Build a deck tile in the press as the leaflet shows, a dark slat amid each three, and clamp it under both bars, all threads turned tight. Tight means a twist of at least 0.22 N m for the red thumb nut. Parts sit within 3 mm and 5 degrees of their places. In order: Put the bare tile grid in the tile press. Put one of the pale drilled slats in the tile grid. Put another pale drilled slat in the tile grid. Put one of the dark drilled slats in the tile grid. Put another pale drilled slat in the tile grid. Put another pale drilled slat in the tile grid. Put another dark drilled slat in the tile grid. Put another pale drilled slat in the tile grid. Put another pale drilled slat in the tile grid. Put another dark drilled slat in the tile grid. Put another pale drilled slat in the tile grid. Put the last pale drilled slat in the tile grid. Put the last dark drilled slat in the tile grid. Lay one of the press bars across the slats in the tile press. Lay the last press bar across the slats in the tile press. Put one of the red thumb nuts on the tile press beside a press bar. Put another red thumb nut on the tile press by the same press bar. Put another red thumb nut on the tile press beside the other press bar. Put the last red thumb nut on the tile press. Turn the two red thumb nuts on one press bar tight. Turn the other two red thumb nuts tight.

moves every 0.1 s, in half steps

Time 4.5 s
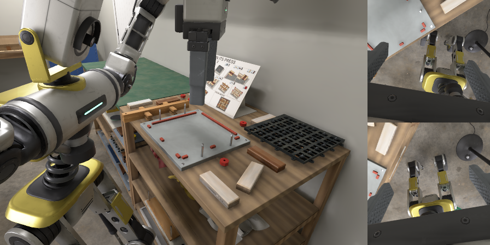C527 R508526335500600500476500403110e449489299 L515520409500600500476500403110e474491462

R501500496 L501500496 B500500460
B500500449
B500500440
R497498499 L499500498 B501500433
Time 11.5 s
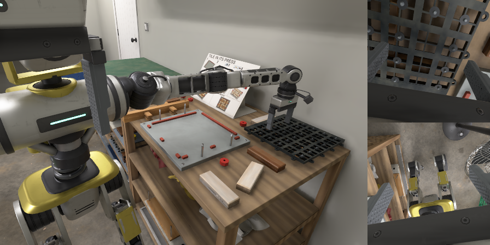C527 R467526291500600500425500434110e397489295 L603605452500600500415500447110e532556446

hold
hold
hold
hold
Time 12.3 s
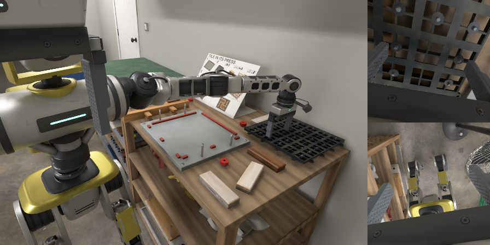C527 R467526291500600500425500434110e397489295 L604615452500600500415500447110e532559445

L500522500
hold
hold
L500500500500500500480
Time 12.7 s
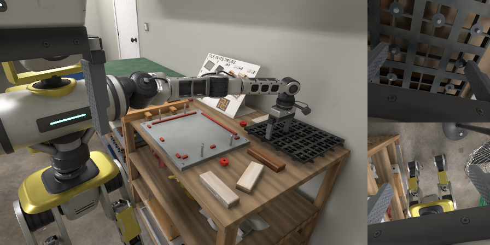C527 R467526291500600500425500434110e397489295 L604616452500600500415500447110e532560445

hold
hold
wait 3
L500474500
L498444494
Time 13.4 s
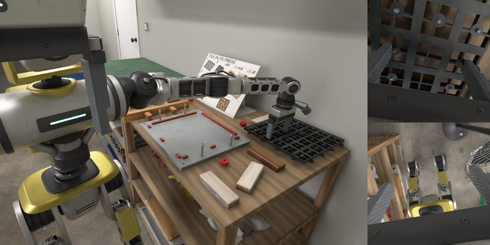C527 R467526291500600500425500434110e397489295 L604614452499600500415500447101e532559445

L486416481499506498500
L470408463499514498500
L452428441501520497500
L438460421500524500500
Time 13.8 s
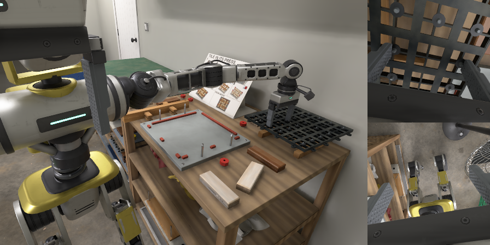C527 R467526291500600500425500434110e398489295 L598597444501600501411501455101e526550454

L426486410499526503500e460450540
L420496405498528501500
L419500402500530500500
L419500402500532500500
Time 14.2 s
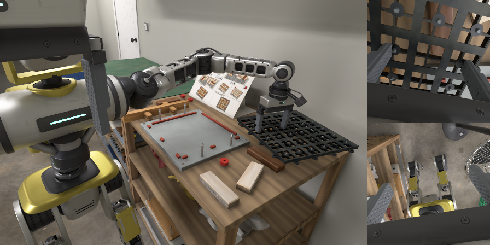C527 R467526291500600500425500434110e398489295 L581595424501600502403501474101e519541460

L421500401498532501500
L419500402498530501500
L419500402500530500500
L421500401500530500500
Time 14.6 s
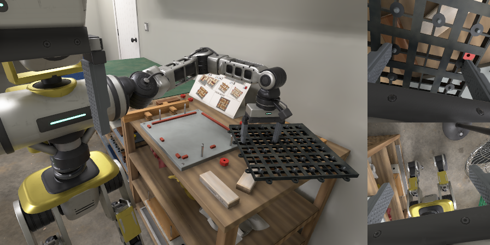C527 R467526291500600500425500434110e397489295 L566596406501600502400501494101e520542460

L421500401498530501500
L422500403498532501500
L422498403497532499500
L422498403497530499500
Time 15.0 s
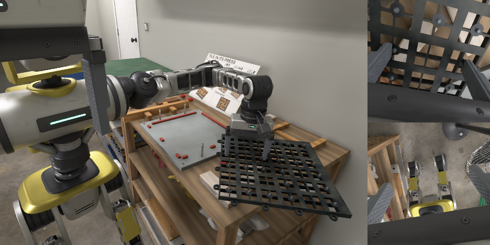C527 R467526291500600500425500434110e397489295 L547596382501600501402501521101e529553450

L425500406500528500500e549570407
L428500411500528500500e542546405
L440498427498524501500e529520420
L456498447498516501500e520502442
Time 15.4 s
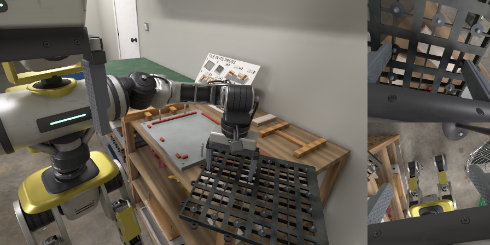C527 R467526291500600500425500434110e397489295 L532596363502600502408501540101e538564431

L476500470498510501500e510494472
L492500488
L499500498499500498500
hold
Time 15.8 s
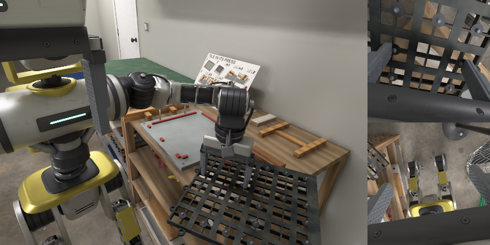C527 R467526291500600500425500434110e397489295 L528596359502600501410501544101e539564426

L500498500
hold
B500500504
B500500512
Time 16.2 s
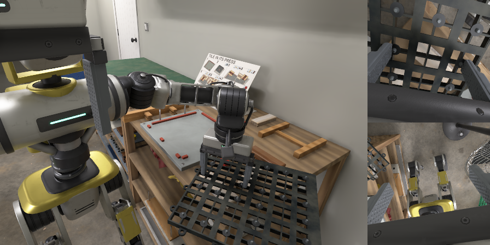C527 R468526291500600500426500433110e398489295 L529596360502600501410501543101e539564427

B500500522
L501498502 B500500531
R501500502 B500500540
B500500548
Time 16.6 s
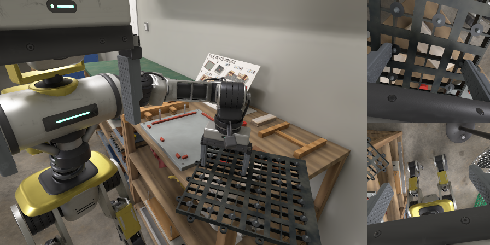C527 R475526296500600500431500427110e405489294 L530596370502600502406501535101e534564437

R503500501 L501500502 B500500556
B500500563
B500500568
B500500573
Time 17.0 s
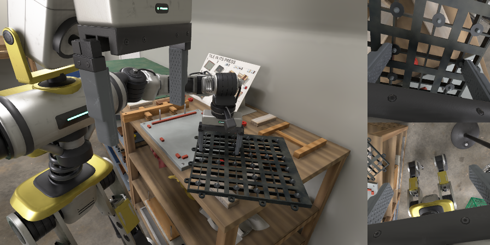C527 R492526310500600500449500414110e422489293 L529596394502600502401501514101e521563458

B500500577
B500500579
B500500580
B500500580
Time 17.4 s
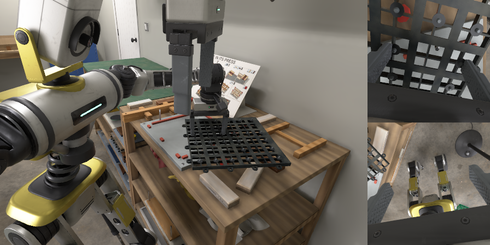C527 R507526330500600500471500404110e442489296 L522596421501600502401501490101e500563481

B500500578
B500500576
B500500572
B500500567
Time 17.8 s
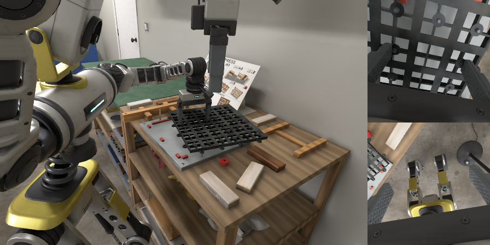C527 R515526352500600500493500400110e461489304 L510596443501600502405501468101e474563497

B500500562
L500498500499500498500 B500500555
B500500547
B500500539
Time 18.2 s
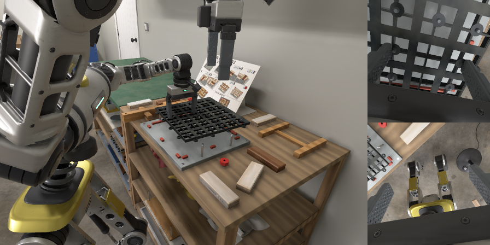C527 R519526367500600500509500400110e473489313 L499596457501600502412502453101e453563505

R499500498 B500500530
L501498497 B500500521
B500500511
R499500498
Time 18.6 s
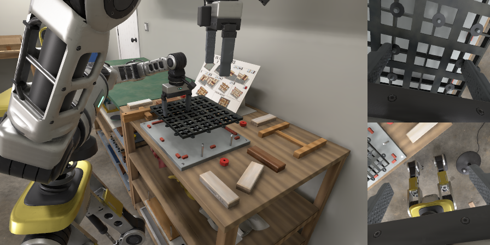C527 R519526373500600500515500401110e478489316 L495596461501600502415502448101e444563506

hold
hold
hold
L498520501
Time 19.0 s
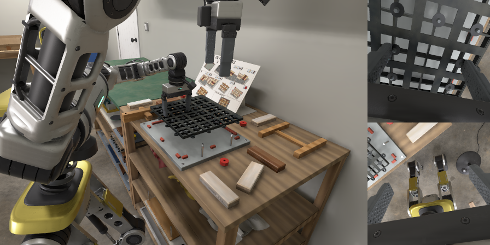C527 R519526372500600500514500401110e477489316 L495596461501600502415502448101e445563506

L495542504
L493558504500498500500
L493564504
L493556504499498498500
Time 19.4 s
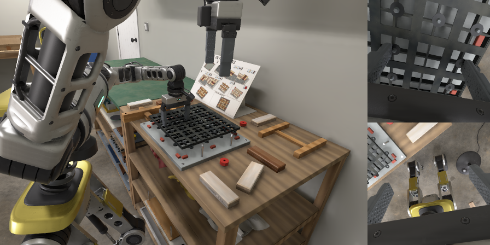C527 R519526372500600500514500401110e477489316 L493609462500600502415501447101e440566507

L495542504
L498522501
hold
L500498500
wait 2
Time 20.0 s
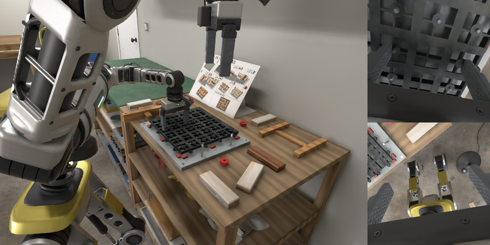C527 R519526372500600500514500401110e477489316 L493613462501600502415502447101e438567508

L500504500
L502512499
L501514497
L499510496
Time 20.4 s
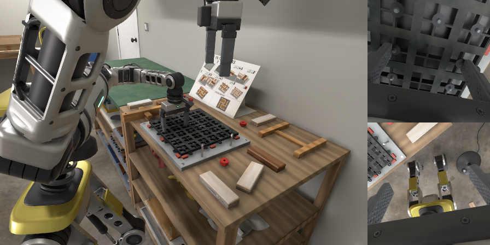C527 R519526373500600500514500401110e477489316 L493616462501600502415501447101e438567507

L498504492
L496502489
L499502490
L498506494498500501500
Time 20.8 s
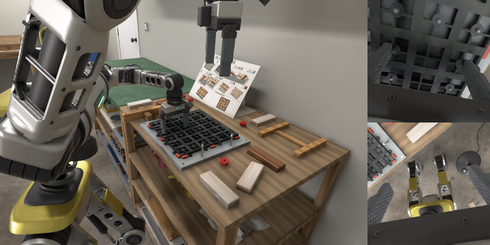C527 R519526373500600500514500401110e477489316 L493616461501600503415502447101e439568507

L499508496496500501500
L499506496496500501500
L499504498
L500502500
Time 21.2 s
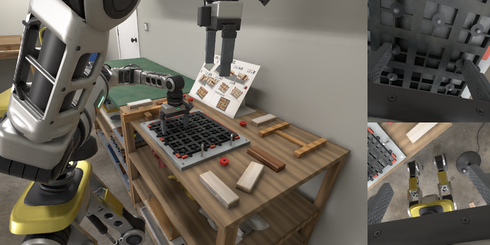C527 R519526373500600500514500401110e477489316 L493618461500600501415500447101e438568507

hold
hold
L500500500500500500510
hold
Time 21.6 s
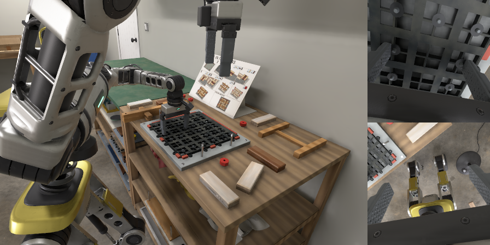C527 R519526372500600500514500401110e477489316 L493618461500600500415500447110e438568507

hold
hold
hold
L499472503
L494444508500496500460
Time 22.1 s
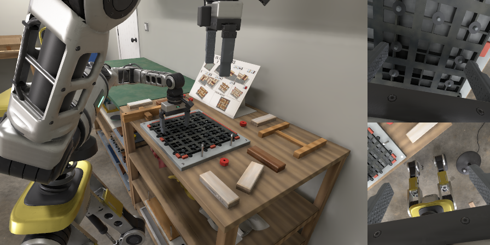C527 R519526373500600500514500401110e477489316 L493616461500600500415500447110e438568507

L477424528500484500460
L460422552500472500472
L444444576500460500500
L432474592500450500500
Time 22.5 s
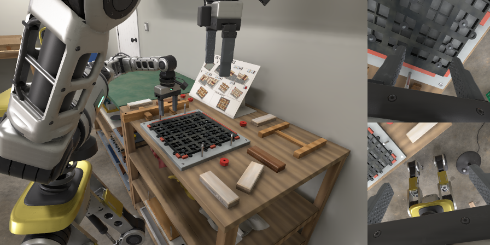C527 R519526372500600500514500401110e477489316 L483600474500600500431500428064e425557511

L426492600498446501500
L425498603500446500500e372414471
L425500603500446500500
L427500602500446500500
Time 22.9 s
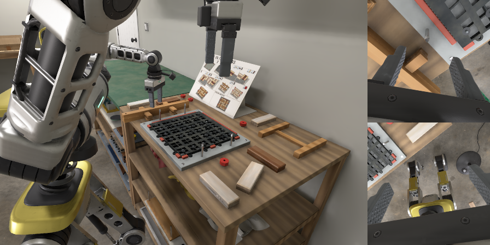C527 R519526372500600500514500401110e477489316 L467600496501600499466500406064e397538505

L425500603501446502500
L425500601501446502500
L425498601500446500500
L425500601500446500500e464486473
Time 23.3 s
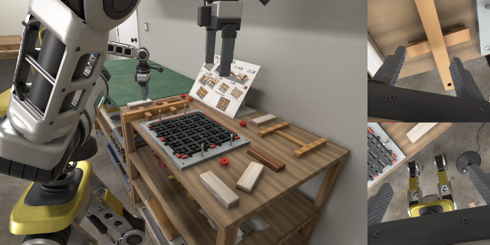C527 R519526372500600500514500401110e477489316 L450600519501600499506499400064e384529496

L427500602503446501500e478496484
L428504600503448501500
L431516595501450502500
L439530582500456500500
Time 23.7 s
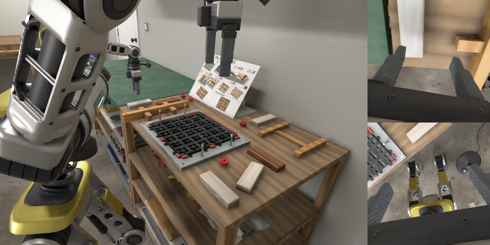C527 R519526372500600500514500401110e477489316 L435602540500600499544499410064e381529494

L460542554500472500500
L481544527503486501500
L496530508
hold
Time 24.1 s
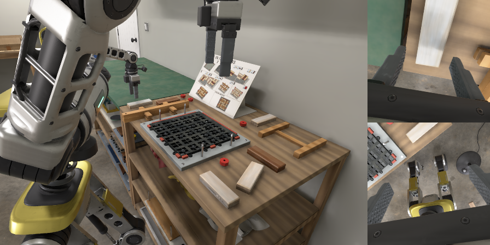C527 R519526372500600500514500401110e477489316 L431609545500600500553500415064e383531496

L502500499500500500500
hold
L502504499500500500496
L505526496500498500500
L507546496500494500500
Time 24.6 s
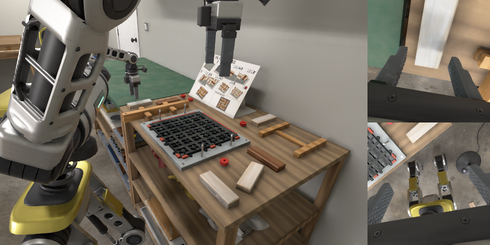C527 R519526372500600500514500401110e477489316 L431612545500600500553500416060e384532497

L506550498
L502540499500498500500
L502522499
L500508500
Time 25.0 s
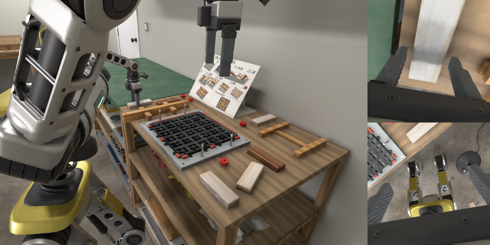C527 R519526373500600500514500401110e477489316 L432620545500600500555500417060e386534499

hold
L500500500500500500476
hold
hold
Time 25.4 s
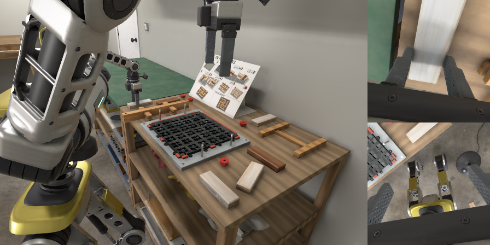C527 R519526372500600500514500401110e477489316 L432620545500600500555500417045e386534499

hold
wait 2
L500470500
L505440496500502500500
L524418488500512500500
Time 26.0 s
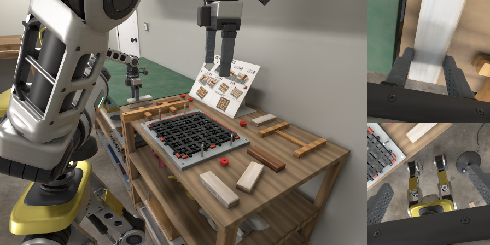C527 R519526372500600500514500401110e477489316 L433612544500600500554500416045e385532497

L548412479500524500500
L577434466500538500500
L601464454500550500500
L614486448500556500500
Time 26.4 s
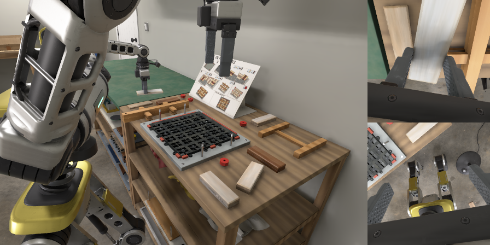C527 R519526372500600500514500401110e477489316 L451599536500600500525500403045e388532499

L616498447498558501500
L616502447497558499500
L616500447499558498500
L616500447502558499500
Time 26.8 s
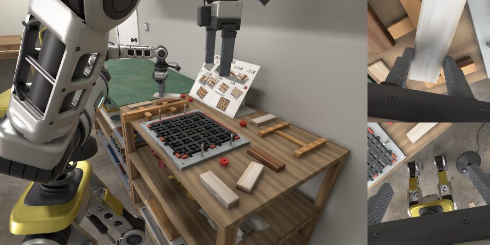C527 R519526373500600500514500401110e477489316 L476599524500600500481500402045e404542508

L616500449500556500500
L616500449499556498500
L616500447499556498500e619564499
L615502445500558500500
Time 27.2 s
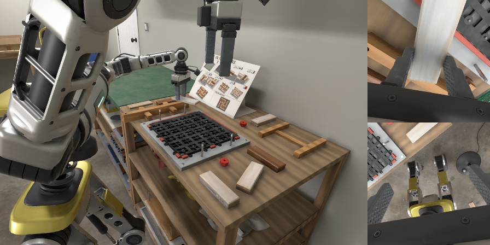C527 R519526373500600500515500401110e477489316 L502599513500600499442499419045e428558510

L616504447502558499500
L605524453501552497500
L590540459499544498500
L557550474499528498500
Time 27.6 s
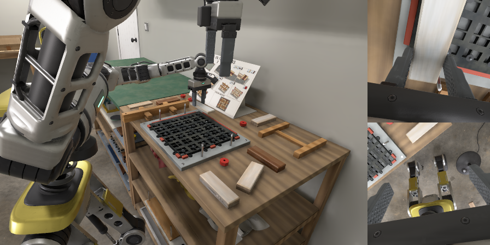C527 R519526372500600500514500401110e477489316 L523605503499600499417499445045e451565504

L526550488501512497500
L506532498
L500512500500500500500
hold
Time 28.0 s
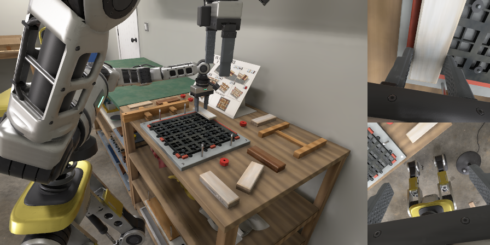C527 R519526372500600500514500401110e477489316 L525611503500600500415500447045e453568502

hold
L497512499
L497522499
L499522498
